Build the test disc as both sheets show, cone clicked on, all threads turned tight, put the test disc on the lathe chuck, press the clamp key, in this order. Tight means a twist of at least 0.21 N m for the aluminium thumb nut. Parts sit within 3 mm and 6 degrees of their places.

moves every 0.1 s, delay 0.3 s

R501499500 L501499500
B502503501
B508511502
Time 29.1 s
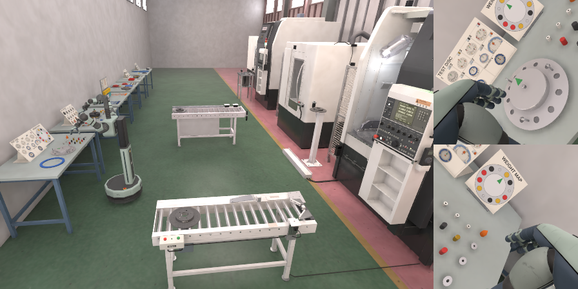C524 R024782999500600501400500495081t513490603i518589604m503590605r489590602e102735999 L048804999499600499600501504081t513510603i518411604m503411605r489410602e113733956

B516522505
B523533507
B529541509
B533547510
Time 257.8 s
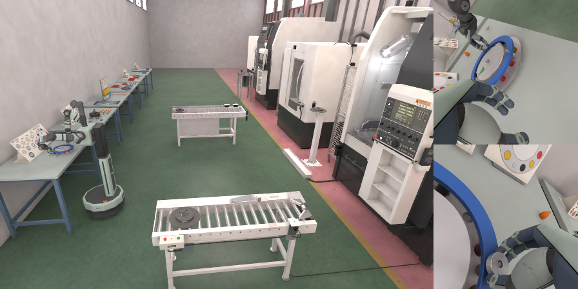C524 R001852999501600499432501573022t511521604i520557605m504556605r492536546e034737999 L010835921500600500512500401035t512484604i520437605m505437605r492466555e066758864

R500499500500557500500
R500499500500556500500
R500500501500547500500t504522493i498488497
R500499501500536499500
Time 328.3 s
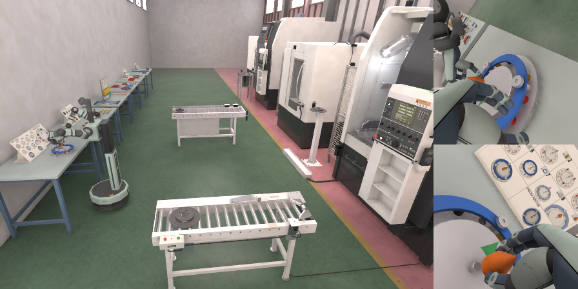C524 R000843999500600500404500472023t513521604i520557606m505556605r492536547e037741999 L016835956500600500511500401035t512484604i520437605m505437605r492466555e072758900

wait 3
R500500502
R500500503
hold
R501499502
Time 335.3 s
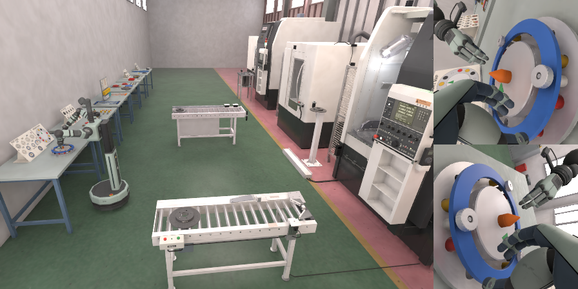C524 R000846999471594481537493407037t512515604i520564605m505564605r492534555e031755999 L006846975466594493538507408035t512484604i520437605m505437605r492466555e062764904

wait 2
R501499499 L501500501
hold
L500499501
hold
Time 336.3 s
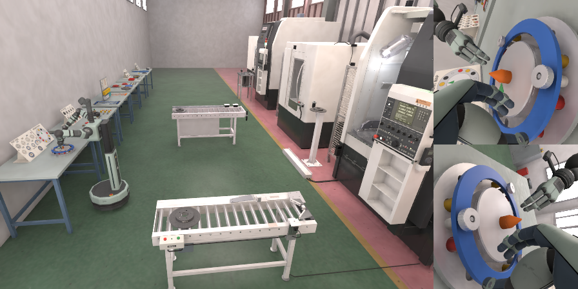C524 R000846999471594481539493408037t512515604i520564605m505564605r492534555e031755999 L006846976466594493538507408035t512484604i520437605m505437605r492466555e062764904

R500515500t500501500i500499500m500499500r500501500 L502514501
R500515500500501500500t501504500i500498500m500498500 L501514501
R501514500t500498500i500501500m500499500r500500501 L501512500e496511499
R502511500 L501510500
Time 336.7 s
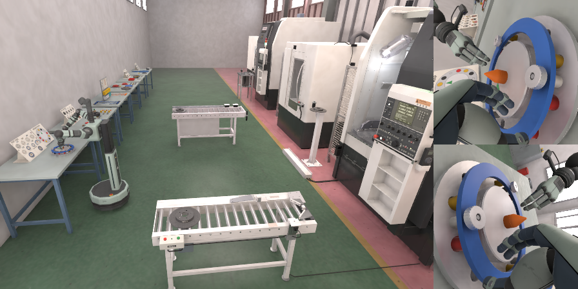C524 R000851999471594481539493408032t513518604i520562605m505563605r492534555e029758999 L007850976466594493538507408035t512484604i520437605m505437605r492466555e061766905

R502508500i500501500 L501507500
R501505500 L502505500
L501502500
R501500501
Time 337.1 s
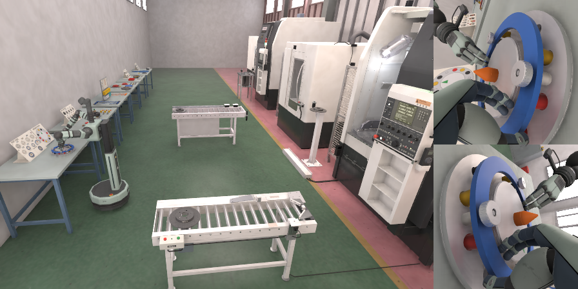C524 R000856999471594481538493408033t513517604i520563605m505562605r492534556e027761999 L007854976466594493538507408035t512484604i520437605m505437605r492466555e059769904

hold
hold
R500501501t500501500i500498500m500499500 L500501501t501499500i500502500m500502500
R500503502t500503500r500500499 Lt501497500
R500504502t501511498i499495499m500496499r500500498 L500501501t501490499i500504499m500505499r500500499
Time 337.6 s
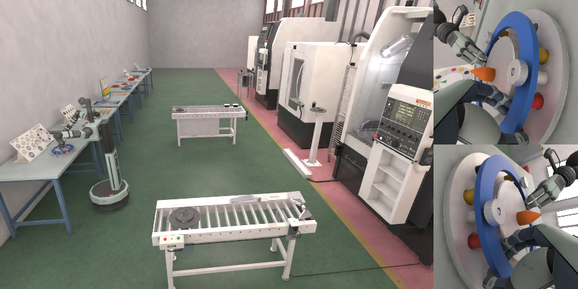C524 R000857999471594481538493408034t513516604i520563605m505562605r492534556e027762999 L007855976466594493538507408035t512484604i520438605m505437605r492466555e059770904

R501504502t500501500i500499500m500500501r500500499 L501501501t501483496i499508498m500508497r500500497
Rt500507499i500496499m500496499r500500499 L501501500t500501500i500499500m500501500r500500501
Rt500495501i500501501m500500501r500500501 Lm500498501r500500501
Rm501500501 Lt500504501i501495501m500496501
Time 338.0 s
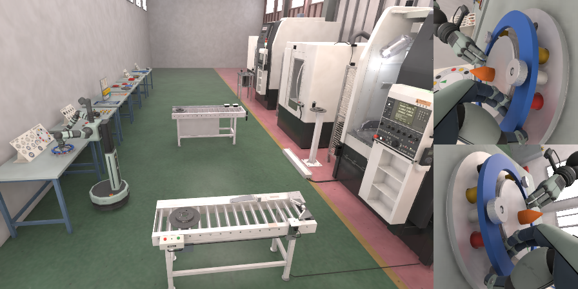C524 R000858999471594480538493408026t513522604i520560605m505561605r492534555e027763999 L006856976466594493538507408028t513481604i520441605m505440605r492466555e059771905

Rt500495501 Li500498501m500497501
Rt500501500i500498499m501501500 Lt500499500i500501500m500500501
R501503501t500505500i500494499 Lt500495500i500504500m500504501
R501503500i500494500 Lt500494500i500506500
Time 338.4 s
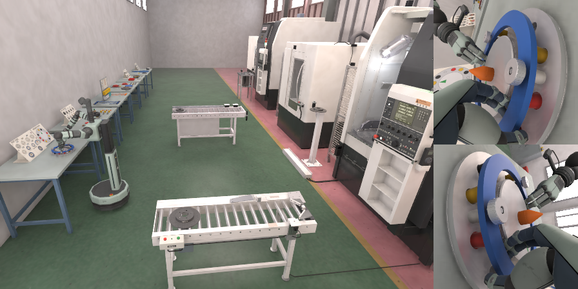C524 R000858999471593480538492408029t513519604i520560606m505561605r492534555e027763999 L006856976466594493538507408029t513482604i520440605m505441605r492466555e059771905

Rt500504500i500501500 Lt500495500m500506500
R502503500t500504500i500501500 Lt500500499i500505500m500501500
Lt501487496i499505498m500507497r500500499
Rt500501500i500499500 Lt503474491i499510496m499512494r500500498
Rt501510497i499493499m500495499r500500499e499504501 Lt504464485i498514494m499517492r500500497
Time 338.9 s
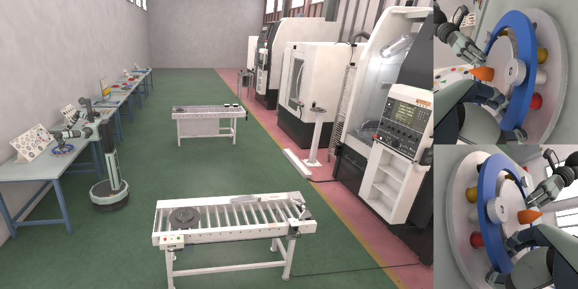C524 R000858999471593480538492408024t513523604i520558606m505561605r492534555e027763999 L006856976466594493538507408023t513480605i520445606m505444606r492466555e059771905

Rt502522491i499486496m500488496r500500497
Rt503531485i498482494m499484494 Li498513495m499517492r500500498
R502502500i498485494 Lr500500498
Rt503530485i498485495m500485495r500500498 Lr500500498
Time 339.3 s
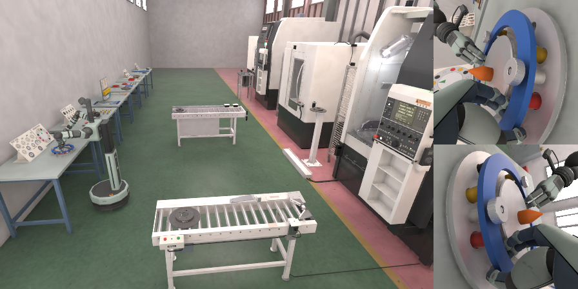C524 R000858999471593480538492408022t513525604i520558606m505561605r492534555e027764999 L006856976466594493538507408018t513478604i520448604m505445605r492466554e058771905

Rr500500498
Rr500500498 Lr500500498
R502499500r500500498 L500496501
R502497500 L500493501t503469486i499512496r500499498
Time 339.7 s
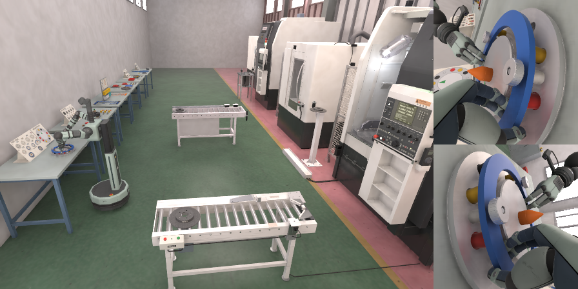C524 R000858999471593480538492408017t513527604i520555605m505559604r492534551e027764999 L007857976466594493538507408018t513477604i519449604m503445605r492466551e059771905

R502493500r500500498 L500489501
R502489500 L500485501
R503483500 L501480501t502470488i498511496m501516493r500499499
R503478499r500501499 L503479501t502472488
R503480499 L505476502t501473489i498510496m501515493r500499499
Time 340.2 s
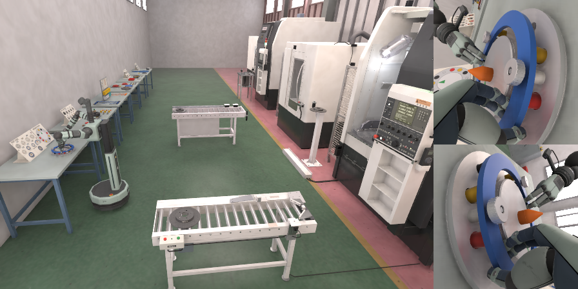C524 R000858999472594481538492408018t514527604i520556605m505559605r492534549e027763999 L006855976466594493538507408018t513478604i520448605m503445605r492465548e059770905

R504481500 L504480502t501473490m501514494
L502488501t501474490
R502492500t501531484m499485494r500501499 Li498509496
L502495501t501475491i498509497
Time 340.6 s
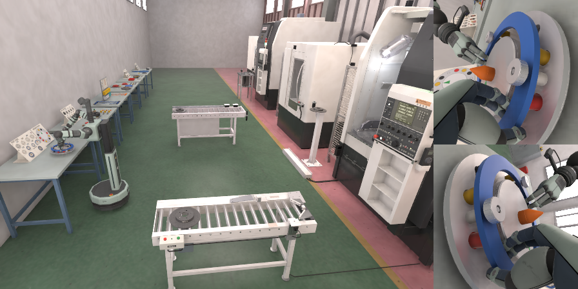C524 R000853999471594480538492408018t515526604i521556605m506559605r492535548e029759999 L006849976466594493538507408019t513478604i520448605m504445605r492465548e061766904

hold
Lt501474490
hold
Rt501530485
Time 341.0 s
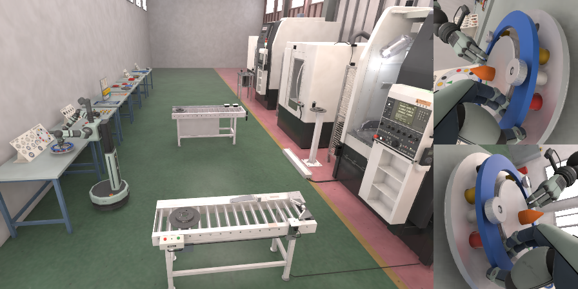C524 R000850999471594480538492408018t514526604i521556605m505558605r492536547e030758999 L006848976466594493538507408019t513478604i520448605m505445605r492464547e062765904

hold
hold
hold
hold
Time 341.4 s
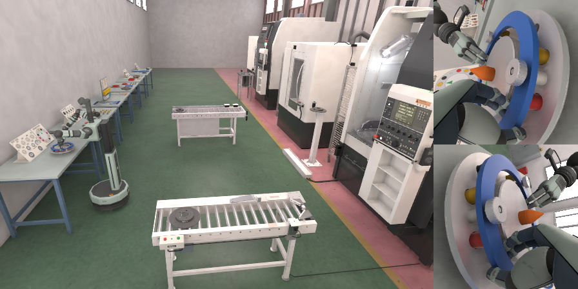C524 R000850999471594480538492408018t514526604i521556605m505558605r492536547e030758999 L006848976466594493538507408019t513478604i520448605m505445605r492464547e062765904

hold
hold
hold
hold
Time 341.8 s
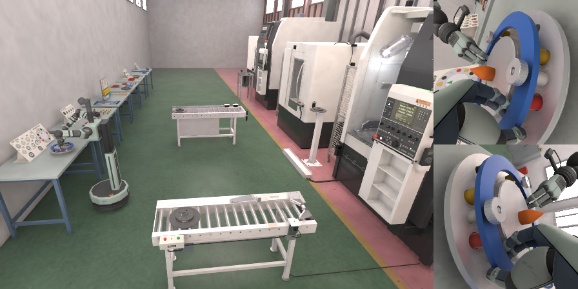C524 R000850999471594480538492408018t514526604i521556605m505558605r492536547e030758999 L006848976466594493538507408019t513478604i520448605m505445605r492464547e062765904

hold
hold
R502490502501499500500 L503490504500499500500
R500485505501498500500 L504485507500498500500
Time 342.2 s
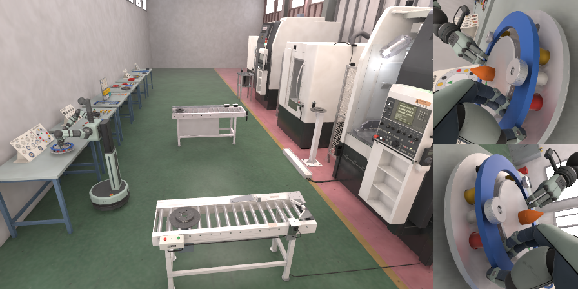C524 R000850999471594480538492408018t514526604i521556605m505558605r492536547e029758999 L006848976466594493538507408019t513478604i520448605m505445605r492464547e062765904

R499480508501497500500 L504479511500497500500
R499477509501497499500 L505476513500496499500
R497472511501496499500 L505471516501495499500
R496468512502495499500 L505468518501494499500e496482515
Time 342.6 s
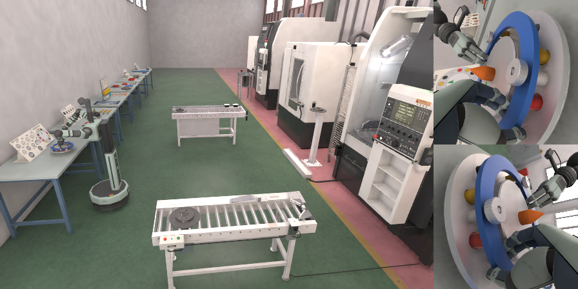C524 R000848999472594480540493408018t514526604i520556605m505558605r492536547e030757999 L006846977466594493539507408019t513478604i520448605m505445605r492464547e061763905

R495464514502493499500 L506464521501493499500e496477520
R495462514502492498500 L508461524501491498500e497469526
R495462514502490498500 L511460526501489498500e498465532
R496463513502488499500 L515462528501487499500e500463537
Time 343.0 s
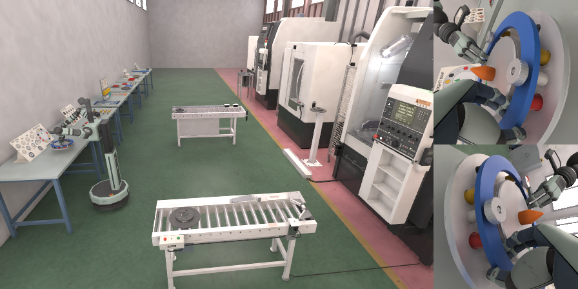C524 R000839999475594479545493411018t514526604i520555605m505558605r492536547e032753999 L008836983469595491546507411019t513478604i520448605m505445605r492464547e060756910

R497467510502486499500 L518465528501485499500e503462544
R498470506502484499500 L520468528501484499500e507463549
R500475503503483499500 L522473527501483499500e512466553
R502478500503482499500t500531485i498486495m500487495 L523476527502481500500m500512495e516469555
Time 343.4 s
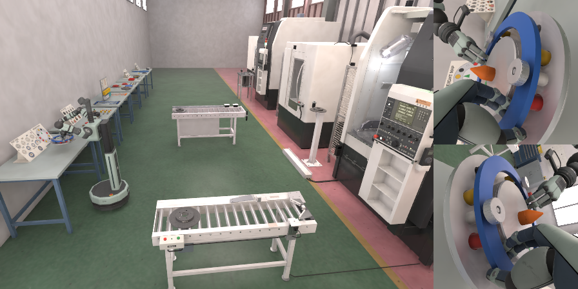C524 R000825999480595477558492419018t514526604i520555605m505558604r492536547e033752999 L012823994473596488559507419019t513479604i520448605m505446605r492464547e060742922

R504481497503482499500 L523478527502480500500e518475557
R505482495502482500500 L522479527501481500500e520481555
R506484494502482500500 L521481526501481500500e520487549
R507484494503483500500 L518481525502482500500e514495541
